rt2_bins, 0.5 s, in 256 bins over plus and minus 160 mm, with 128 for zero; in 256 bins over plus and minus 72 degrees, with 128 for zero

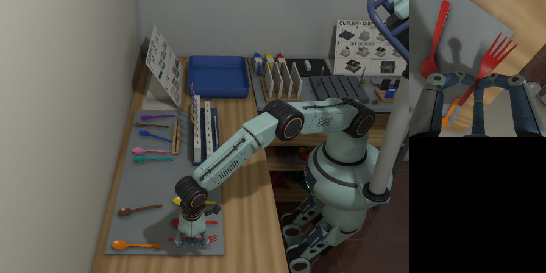R 551 362 902, -1 -3 -100, 1 100 -3, 6, tips 0 -14 133, 7 6 129, -7 6 130. Base. Camera 530 1086 1973, -1 -76 -65, -100 0 2

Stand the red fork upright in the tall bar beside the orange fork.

0 125 61 163 159 161 86 255 128 128 128 128 128 128 128 128 128 128 128 128
